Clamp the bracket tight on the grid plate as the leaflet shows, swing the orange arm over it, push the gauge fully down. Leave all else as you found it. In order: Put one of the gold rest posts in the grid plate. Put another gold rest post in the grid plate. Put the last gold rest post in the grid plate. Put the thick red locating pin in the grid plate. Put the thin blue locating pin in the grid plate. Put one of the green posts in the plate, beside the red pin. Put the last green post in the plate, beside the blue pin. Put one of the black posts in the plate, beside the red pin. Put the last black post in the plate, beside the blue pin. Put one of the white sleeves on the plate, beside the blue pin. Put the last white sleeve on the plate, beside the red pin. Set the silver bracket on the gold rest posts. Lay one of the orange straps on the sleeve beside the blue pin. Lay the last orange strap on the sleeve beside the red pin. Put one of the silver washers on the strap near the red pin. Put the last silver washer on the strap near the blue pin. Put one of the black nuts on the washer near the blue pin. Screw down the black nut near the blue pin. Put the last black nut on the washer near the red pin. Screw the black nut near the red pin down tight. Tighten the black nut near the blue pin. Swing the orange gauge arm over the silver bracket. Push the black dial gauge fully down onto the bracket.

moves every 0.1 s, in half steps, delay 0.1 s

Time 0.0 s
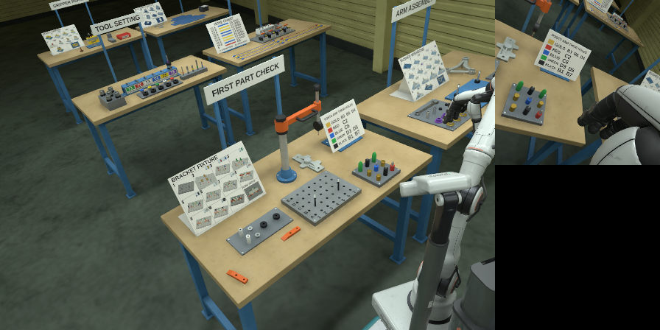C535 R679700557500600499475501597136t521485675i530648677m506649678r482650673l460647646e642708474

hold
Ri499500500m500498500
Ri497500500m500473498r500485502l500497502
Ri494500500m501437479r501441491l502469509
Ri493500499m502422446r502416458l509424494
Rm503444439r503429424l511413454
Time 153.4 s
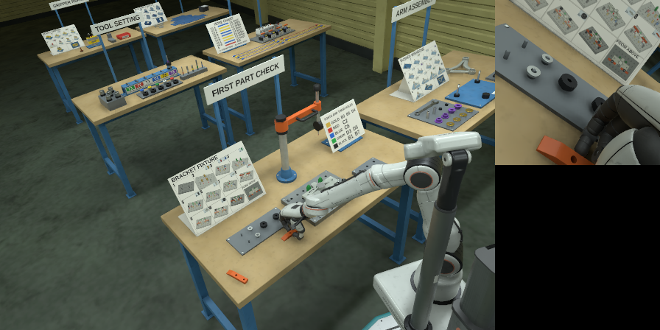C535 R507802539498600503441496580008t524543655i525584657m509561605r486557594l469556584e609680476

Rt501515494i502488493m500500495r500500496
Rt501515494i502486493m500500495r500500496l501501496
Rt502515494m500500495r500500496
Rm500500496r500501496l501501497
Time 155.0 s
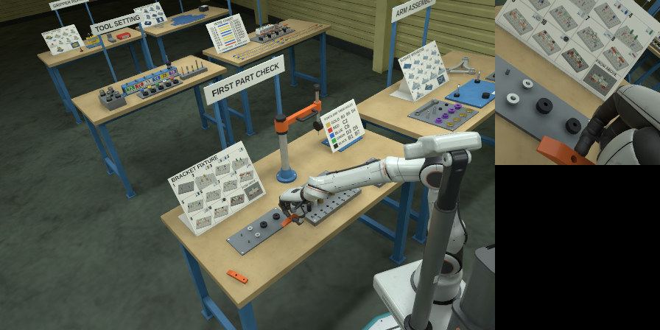C535 R511777543498600504441496580006t524545654i526583656m509564589r486560580l469559573e623677471

R581484571
R582496573
R583496576
R582496573
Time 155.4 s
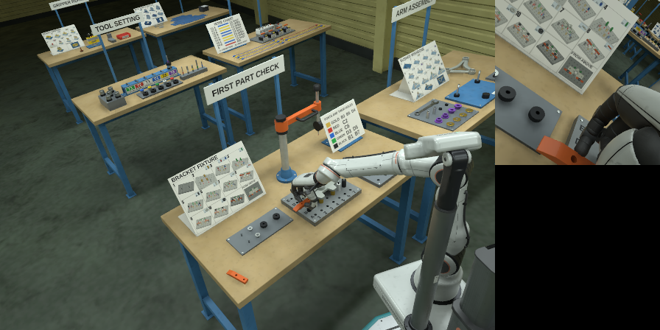C535 R526774556497600503440496580006t524545654i525583656m509564589r486560580l469559573e627676470

R582494573503498499500
R582494573
R584496574
R583496572501500498500
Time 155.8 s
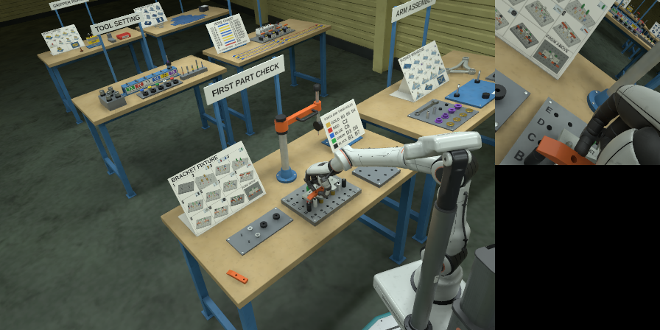C535 R543774572497600503439496579006t524545654i525583656m509564589r486560580l469559573e629676470

R583496572
R582496573
R579496570
R564498556
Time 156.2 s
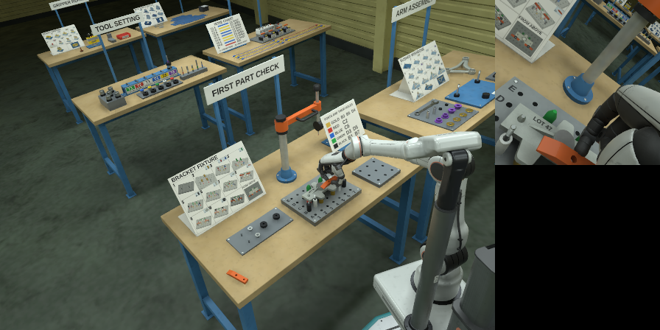C535 R563773590497600502439496579006t524545654i525583656m509564589r486560580l469559573e628677477

R547500541
R530504526501498498500
R517506511
R507504504
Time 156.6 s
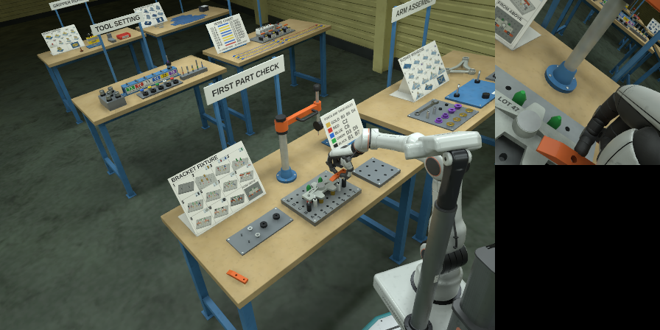C535 R571774598497600502439497579006t524545654i525583656m509564589r486560580l469559573e628677481

R503502499
hold
R501498498502502501500
hold
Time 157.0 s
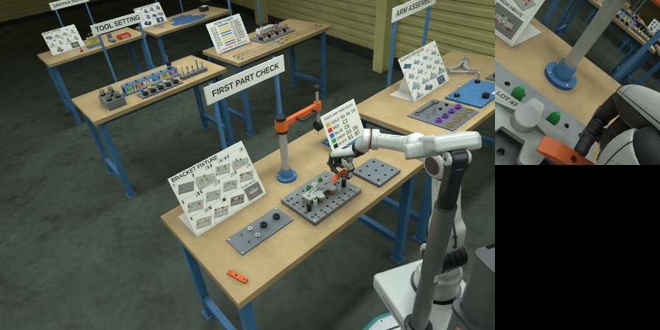C535 R572775599498600502438497579006t524545654i525583656m509564589r486560580l469559573e628678481

hold
hold
R501500498
R501504498
R501508498497502501500
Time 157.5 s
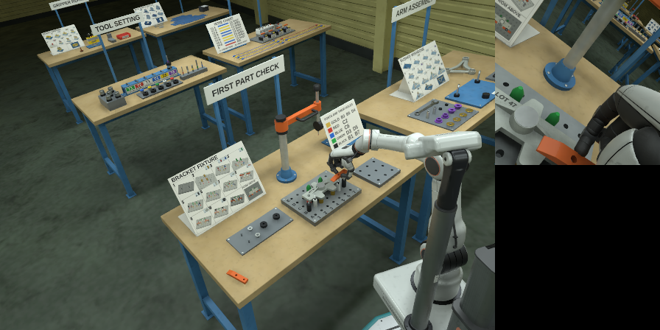C535 R572775599498600503439496579006t524545654i525583656m509564589r486560580l469559573e628678481

R501508498
R501506498500500500500
R502504496
R502506496
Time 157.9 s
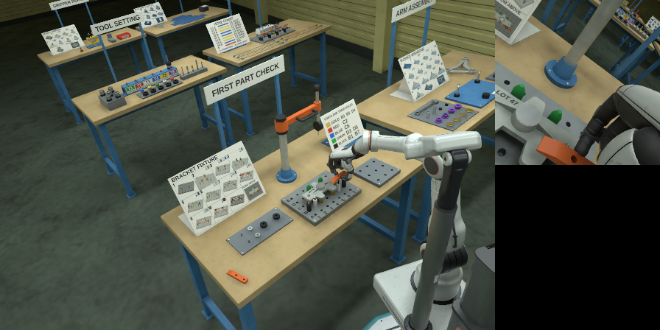C535 R572777599497600502440497580006t524545654i525583656m509564589r486560580l469559573e628678482

R501508498
R503508499
R503508499
R503508499
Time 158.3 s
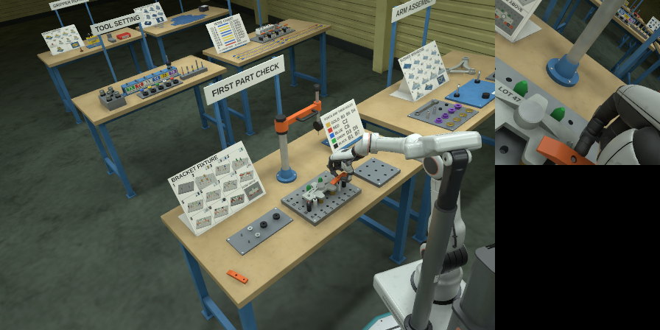C535 R572780599498600502439497580006t524545654i525583656m509564589r486560580l469559573e628678483

R501508498
R501508498
R501508498
R501508498
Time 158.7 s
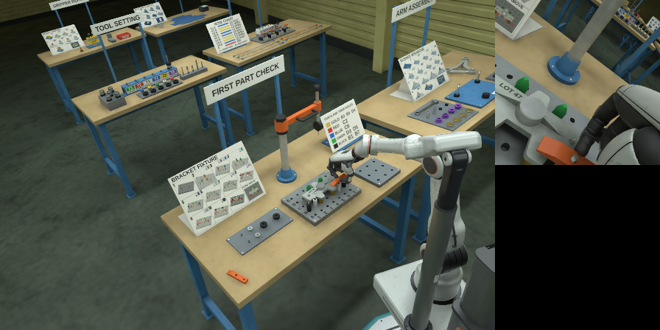C535 R572782599498600502440497580006t524545654i525583656m509564589r486560580l469559573e627678484

R501508498
R501508498
R501506498
R503506499
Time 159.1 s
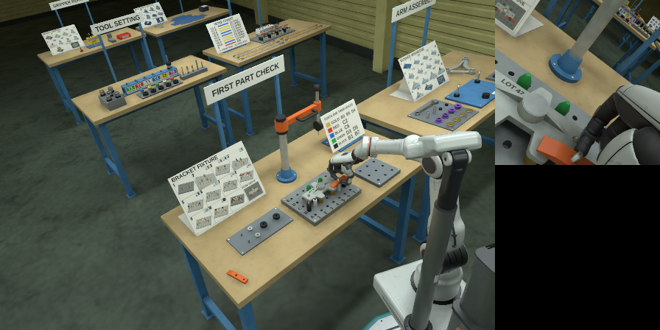C535 R572784599498600502439497580006t524545654i525583656m509564589r486560580l469559573e627678484

R503506499
R503504499
R501506498
hold
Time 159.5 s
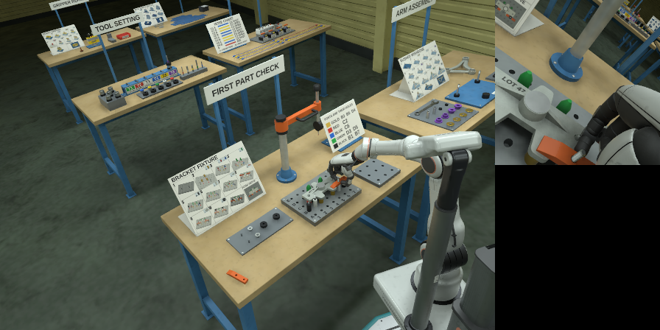C535 R572786599497600502440497580006t524545654i526583656m509564589r486560580l469559573e627678485

R501498498
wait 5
Rt502509496i502492496
Rt500502499i500498499
Rt500499500i500501500
Rt500498500i500502500
Rt500498500i500502500
Rt500498500i500502500
Rt499492502i498509500m500499505r500499502l500498503
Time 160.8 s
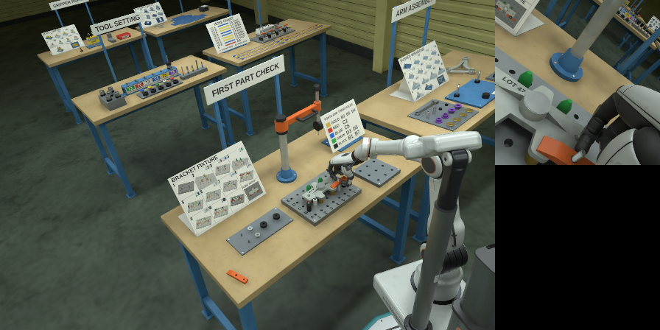C535 R572785599498600502440497580010t524543654i525585656m509564589r486560580l469559573e627678485

Rt499492500i498511500m500499508r500499505l501497504
Rt500495500m500499508r500499505l501497508
Rm499500509r500498509l500499505
Rt500501500i500502500m499500508l500499503
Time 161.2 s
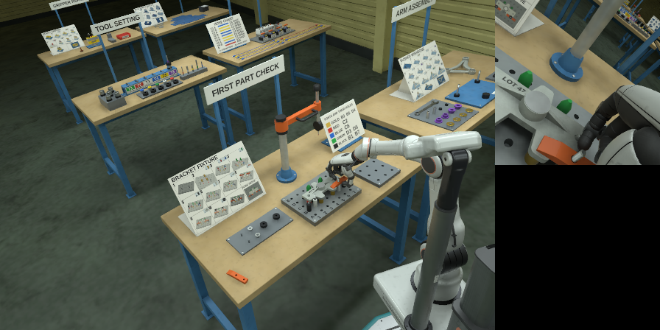C535 R572786599498600502440497580022t524535655i524595656m509562596r486559584l469556577e627678485

Rm500500507r500499507l501500502
Rr500500503l501500502
Rr500500503l501500502
R501488498r500500501l500500503
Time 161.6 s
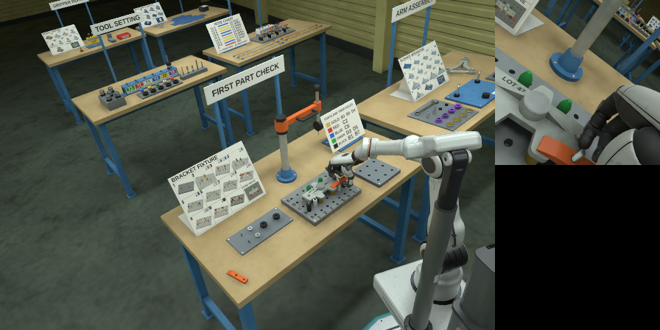C535 R572785599497600502440497580022t524536655i524597656m509562605r486557593l469556582e627678485

R501466498
R490448488500494500500
R463450462501482498500l501500501
R436466440501474498500
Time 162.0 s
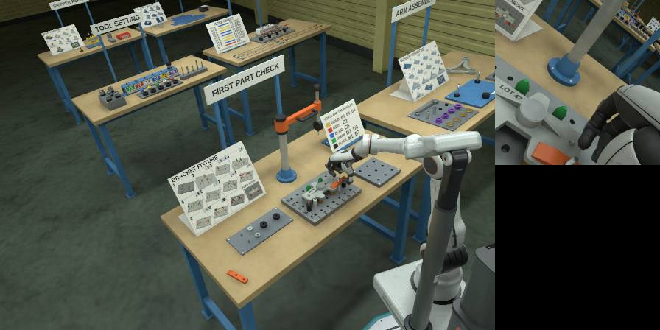C535 R571779598497600502438496579022t524536655i524597656m509562605r486557594l469556584e628678482

R423482429501468498500
R420494426501466498500
R419500425503464499500
R419500425503464499500
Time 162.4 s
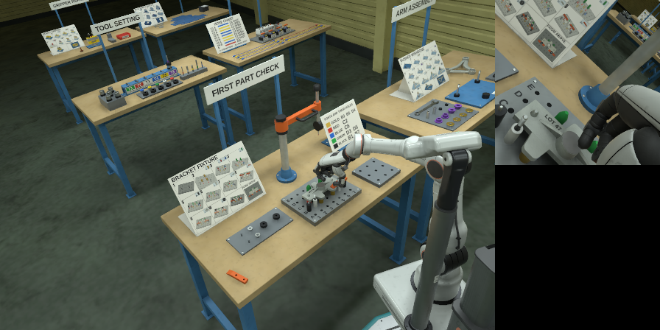C535 R553775582499600504420497560022t524536655i524597656m509562605r486557594l470556585e627677476

R419500425500466500500
R419498425500466500500
R420500426502466501500
R421500424501464503500
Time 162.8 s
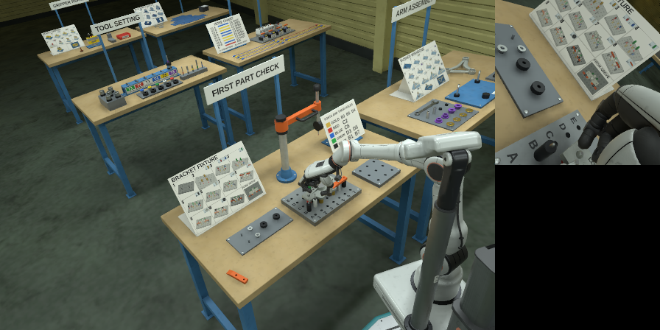C535 R535775566500600506407498538022t524536655i524597656m509562605r486557594l470556585e625677475

R420500426501464503500
R420500426501464503500
R420500426501466503500
R420498426501466503500
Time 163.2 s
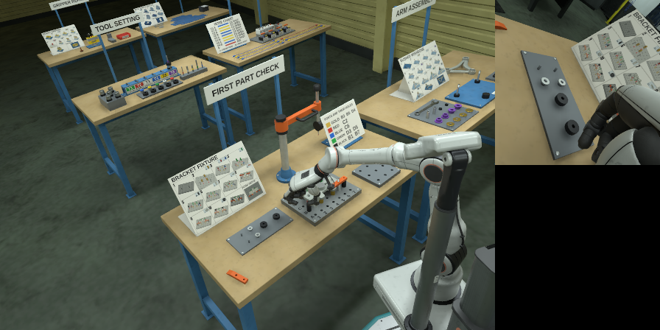C535 R518775551498600508401497512022t524536655i524597656m509562605r486557594l470556585e621678477

R419500425501466503500
R420500426501466503500
R421500424501464503500
R422498427501464503500
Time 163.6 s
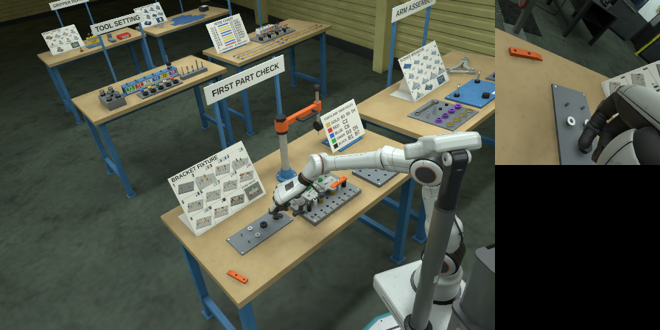C535 R502775537497599510401498489022t524536655i524597656m509562605r486557594l470556585e615679479

R420498426501466503500
R422500427503466504500
R420500426502466505500
R422500427500466504500
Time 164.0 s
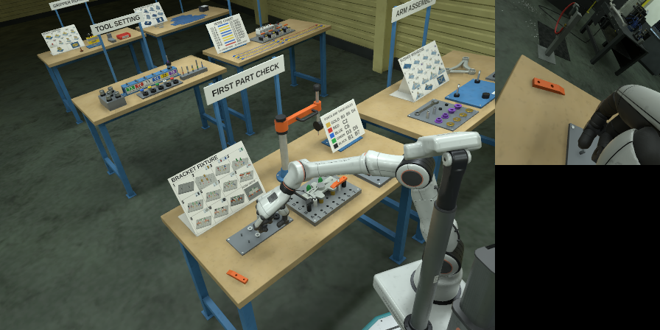C535 R483775519493599511408498460022t524536655i524597656m509562605r486557594l470556585e602683482

R422500427500466504500
R420500426500464504500
R420498428500466504500
R420502428500466504500
